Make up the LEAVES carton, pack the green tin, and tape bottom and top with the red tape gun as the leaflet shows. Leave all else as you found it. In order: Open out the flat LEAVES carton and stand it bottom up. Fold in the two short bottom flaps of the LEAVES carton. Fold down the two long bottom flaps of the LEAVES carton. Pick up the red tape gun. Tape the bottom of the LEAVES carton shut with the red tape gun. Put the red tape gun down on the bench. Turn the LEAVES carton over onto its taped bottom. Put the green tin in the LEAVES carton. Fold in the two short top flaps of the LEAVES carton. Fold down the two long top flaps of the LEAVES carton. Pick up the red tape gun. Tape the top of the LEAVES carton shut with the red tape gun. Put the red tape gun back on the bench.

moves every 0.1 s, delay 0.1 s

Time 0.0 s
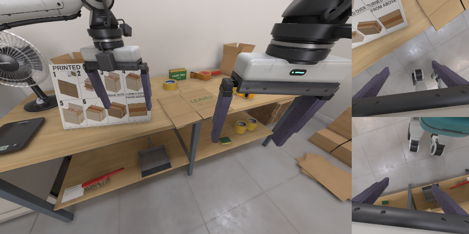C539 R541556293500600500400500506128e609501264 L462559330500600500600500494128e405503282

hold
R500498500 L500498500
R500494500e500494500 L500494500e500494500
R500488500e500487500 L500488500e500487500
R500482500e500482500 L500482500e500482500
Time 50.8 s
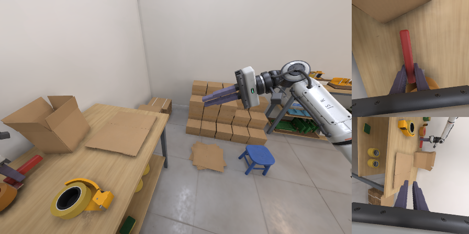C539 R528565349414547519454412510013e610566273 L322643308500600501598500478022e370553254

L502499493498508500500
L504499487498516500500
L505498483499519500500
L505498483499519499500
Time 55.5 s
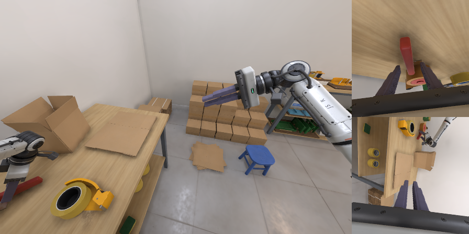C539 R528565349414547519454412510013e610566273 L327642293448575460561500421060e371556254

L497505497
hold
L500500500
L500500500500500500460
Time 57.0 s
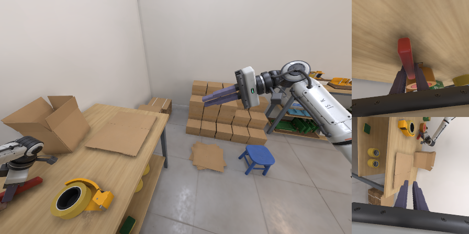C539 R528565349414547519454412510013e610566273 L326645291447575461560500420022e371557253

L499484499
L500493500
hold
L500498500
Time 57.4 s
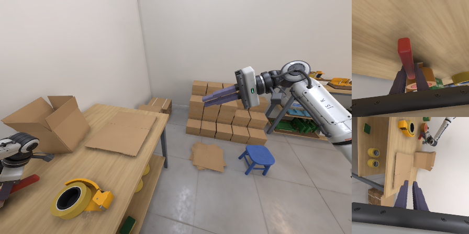C539 R528565349414547519454412510013e610566273 L326641291448576461560500420022e370554251

L501497500
L506494502500499500500
L513489505502499499500
L525481509505498498500
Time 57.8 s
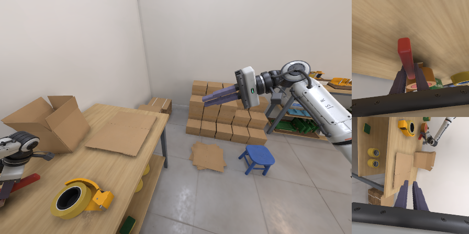C539 R528565349414547519454412510013e611566273 L328639292449577462561501421022e369554251

R500500499 L537473513508497496500
R498498497500499504500 L547466517510496494500
R496496493500499508500 L553462520512496493500
R491493485500498515500 L556461521512496493500
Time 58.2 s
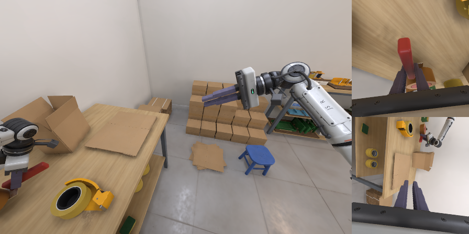C539 R528564349412544518457410510013e611567273 L345627299457586471565507424022e367549247

R485489477500497521500 L557462521512495492500
R481488469497496525500 L559463521512495491500
R479487462494496527500 L559463522512495491500e500492506
R477488459491497527500 L559463522513495491500
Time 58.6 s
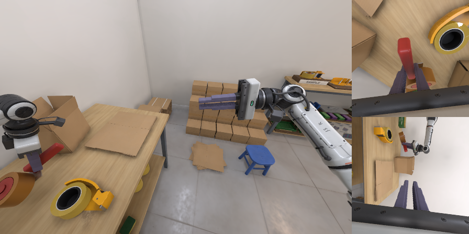C539 R521560337402514513488401512013e611578265 L369611308470594487572513432022e367546245

R476489460488498525500 L560463522513495491500
R475491461486499522500 L561465522512495491500
R475493462484500520500 L561465523512495491500
R473495464482501519500 L561465523512495491500
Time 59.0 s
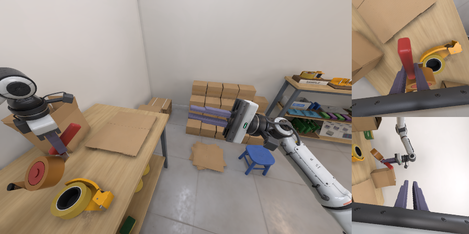C539 R510556320403481512522407530013e608595251 L395596318483599504579516441022e368544250

R472496468480502517500 L561464522512494490500
R472497475478503515500 L561465522512494490500
R473498482477504513500e495507486 L560465522511494491500e516493529
R476499490479505510500e503500494 L560465521511494491500
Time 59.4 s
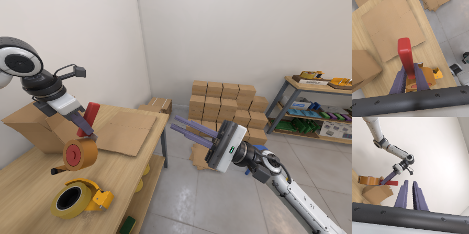C539 R496553306412463528547433558013e603605235 L425579329498597524587514453022e375541266

R480500497481506507500e508492506 L560465521511494492500
R483500503483506505500 L560465522511494492500
R486500507484506504500 L559464522511494491500
R488501512484507503500 L559464521510493492500
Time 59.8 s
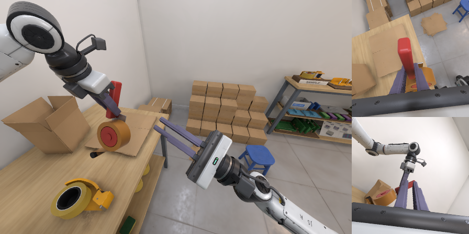C539 R489554306418464544556453568013e605602238 L448566338505592539592510463022e384538277

R488502516484508502500 L558463520510493493500
R487503523483509502500 L558462520510494493500
R486504529481511501500 L557462520510494493500
R487504536480512500500 L556462519510494494500
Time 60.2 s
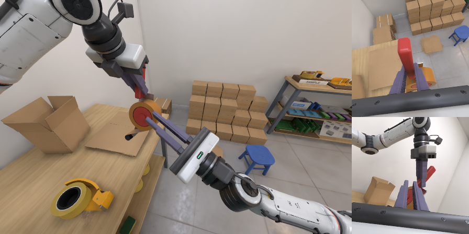C539 R482554316427476564569476569013e602592261 L476548348510583555597504475022e407529294

R488504542480513499500 L555461519509494495500e547475513
R490503546481513499500 L555460519509494495500e549473508
R492503548482514498500 L553459519509494496500e552474504
R494502549484514497500 L550461518509495496500e548476499
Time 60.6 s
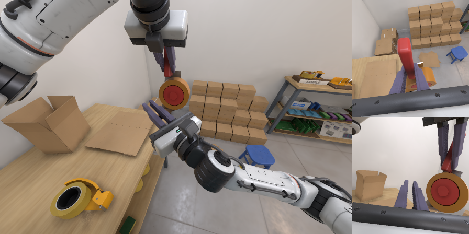C539 R477556333439496579579492560013e590587274 L498533355510575565599501484022e424520298

R496501549486513497500 L545464516508496497500
R497501550487513498500 L535470513506497498500
R498501549488513498500 L527476510505498498500
R499500545489511497500 L516483507504498499500
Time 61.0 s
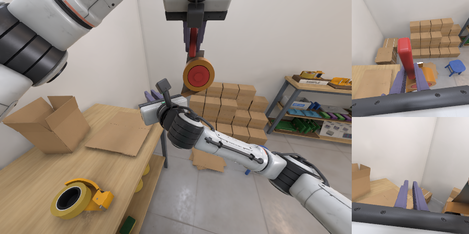C539 R475557355456516589590499544013e574579285 L516519362508568573599499490022e445510296

R500500541491509497500 L509489504
R501500534494508498500 L504495502
R501500527496507499500
R501500518497504499500 L500499499501500499500
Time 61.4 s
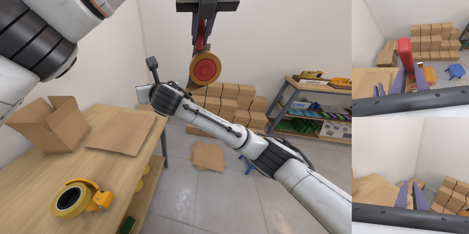C539 R474557371469529591595500532013e562569291 L520516364507567574600499491022e452507294

R501499510498502499500 L500499499
R501499504
hold
hold
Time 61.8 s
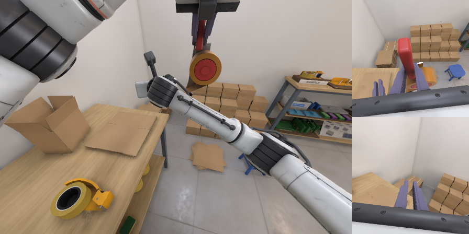C539 R475557375472531591596500529013e559566292 L520516364507566575600499491022e452508294

B499500500
L500498499501500499500 B495500504
R500500500 L500498499 B487500510
B477500516
B467499522
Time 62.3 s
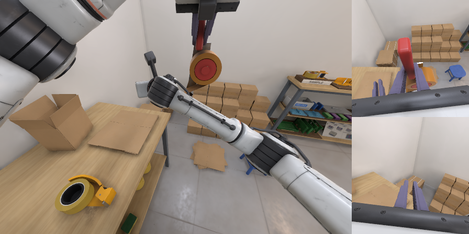C539 R475557375472531591596500529013e559566292 L520516364508566575600498491022e452508295

L499497497 B459499529
R499498498 L499498498 B452499534
B446498539
B441497543
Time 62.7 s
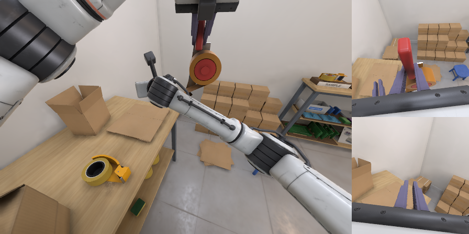C539 R474557375472531591596500529013e560566293 L520516364508566575600498491022e453508298

B437497545
R500499499 L500498498 B434497547
B432497549
B432497549
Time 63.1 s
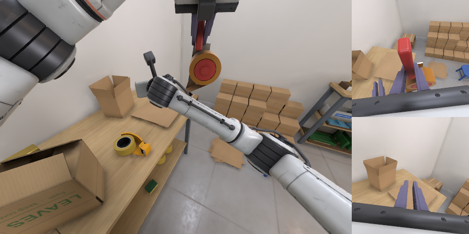C539 R474557375472531591596500529013e558566291 L519516364508565575600498491022e451508295

B433497548
B436497546
B440498543
B445498539
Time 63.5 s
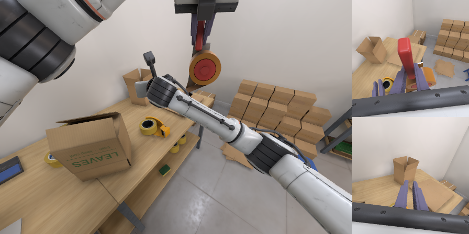C539 R474557375472531591596500529013e558566292 L519516364508565575600498491022e451508295

B451498535
B458499530
R501501501 B466499524
R501501501 L501500501 B475500518
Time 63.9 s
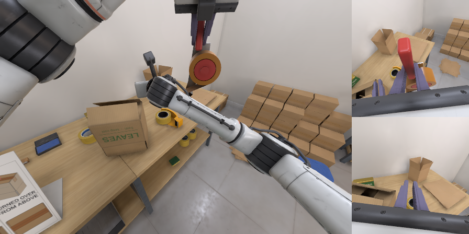C539 R474557375472531591596500529013e559566293 L519515364508565575600498491022e452508297

R502501501 L502500501 B484500512
B494500506
B506500510
B519500525
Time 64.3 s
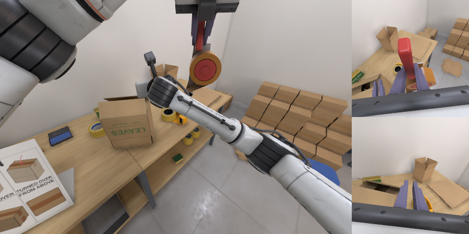C539 R475557375472531591596500529013e559566292 L520515364508565575600498491022e451508295

B531501543
R497502502 L497500503 B539502555
R497501501 B541503559
B538502556
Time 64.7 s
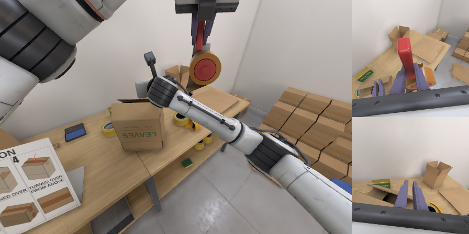C539 R474557375472531591596500529013e560566288 L519516364508565575600498491022e453508293

B531501545
B520501528
R502498498 B507501510
R502498498 L502497496
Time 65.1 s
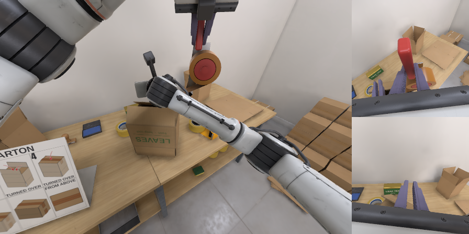C539 R474557375472532591596500529013e559566290 L519516364508566575600498491022e451508294

hold
R501500499
hold
hold
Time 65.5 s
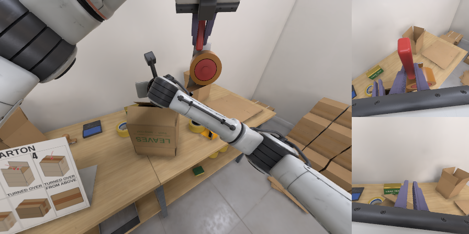C539 R475557375472531591596500529013e559566291 L520516364508566575600498491022e451508294

hold
hold
hold
R501506500 L502511500500500498500
R501512500 L504524501500499496500
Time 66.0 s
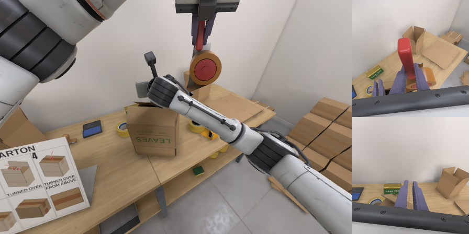C539 R475557375472531591596500529013e559567291 L520516364508565575600498491022e451509295

R502517501 L504534502500500498500
R502518501500501500500 L503536500
R502516501 L500531499500501501500
R501512500 L498523498499501502500
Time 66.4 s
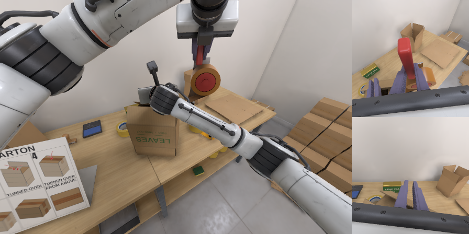C539 R475564375473531591596500529013e560570290 L521529364510565575600496491022e448516298

R501506500 L498512499499500502500
L500503499
hold
hold
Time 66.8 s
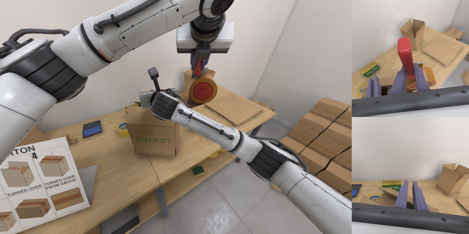C539 R476567375473531591596500528013e560571290 L521536364508566575600498491022e447520299

R500515498500499500500 L501512502e497503501
R501530496500498500500 L502525503500498500500
R501532496 L501528503
R500525497 L501522500
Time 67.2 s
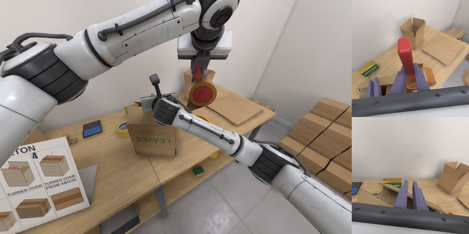C539 R476575374472531591595500530013e563576287 L521543365507566575600498493022e447523300

R500522500 L499518499
R500524505500500500500 L500517499
R500523505 L500516500
R500521500 L500513500
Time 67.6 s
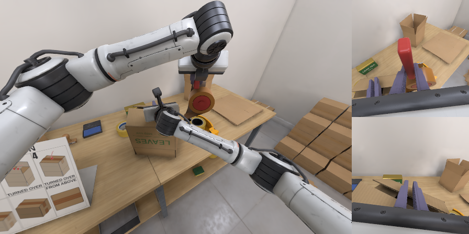C539 R476582375471530591595500530013e563579286 L521551365506566575600498493022e446527302

R500519498 L499511500
R500515497 L500508500
R500515497 L500504500
L500501500
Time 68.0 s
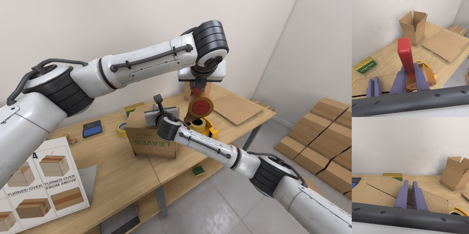C539 R476587375471529591595501530013e563582285 L521556365507566575600498493022e445530302

hold
hold
L492503490501501502500
L485505481501501505500
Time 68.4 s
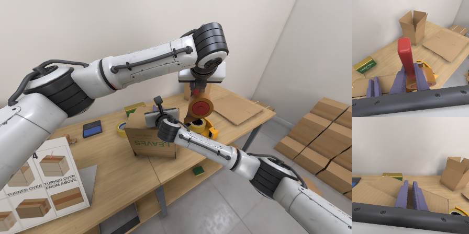C539 R476588375471529591595501530013e563582284 L521557365506566575600499492022e445530302

L484504487
L488500497e490498500
L490499501e489496499
L490498501
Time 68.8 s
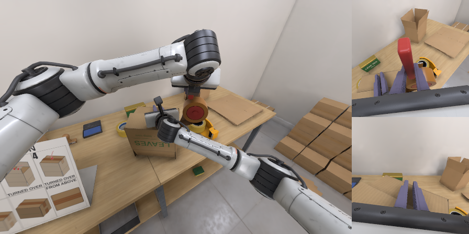C539 R476588375471529591595501530013e563582284 L516559360505566575600502491022e440531302

L491491502
L491483503
L491479502
L491479502
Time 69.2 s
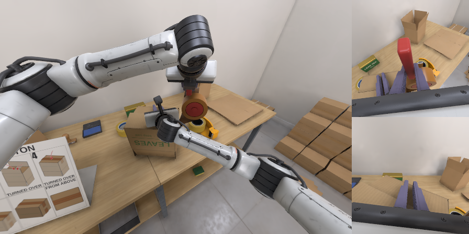C539 R476587375471529591595501530013e563582284 L514553360508566575600499491022e436529302

L493478502
L493479502
L491479502501499503500
L489480503501499501500
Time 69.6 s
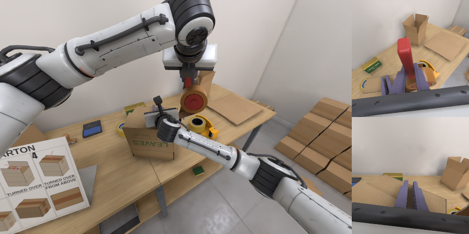C539 R476587375471528591595501530014e563582284 L512544360508566575600499491022e436525301

L487485503500500498500
L484489503500500496500
L481494503500500496500
L480497503500500496500e478501497
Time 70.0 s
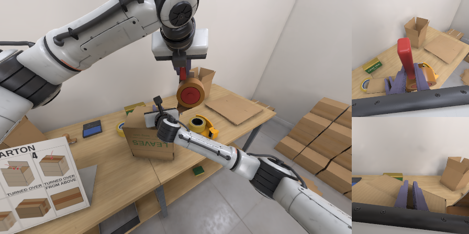C539 R476587375471529591595501530013e563582284 L507539361512565575599492491022e431524300

L482502502500500497500
L483507503500499498500
L483510503500499499500
L482507504500500499500
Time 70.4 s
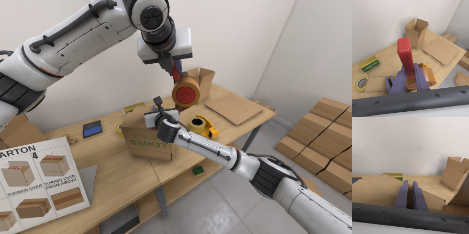C539 R476588375471528591595501530013e563582284 L500540361518564574598483491022e422527299

R501509500 L480505503499500499500
R501506500 L479504503499499500500
R502498500 L483503503500499502500
R502489496 L488503502499499502500
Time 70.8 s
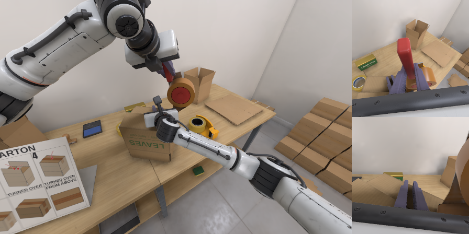C539 R476588374471530591595500530013e563582285 L494541362523563574597475491022e413532297

R501487478498500499500 L493503501499500501500
R501494459497500499500 L495503500500500500500
R501502450496500498500e505513491 L496504500500500499500
R502503449496500498500 L497504501
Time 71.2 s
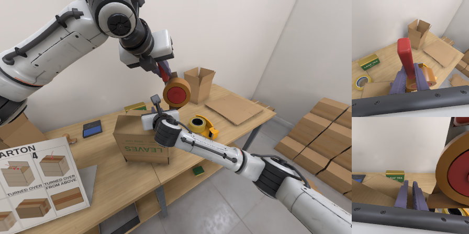C539 R477584362472533590595500530013e565582284 L491541362522563574597476492022e411532296

R501504454496501499500 L497502502500500498500
R502505462497501499500 L496497501500500497500
R501508476 L494498500500500497500
R502511490 L493499500
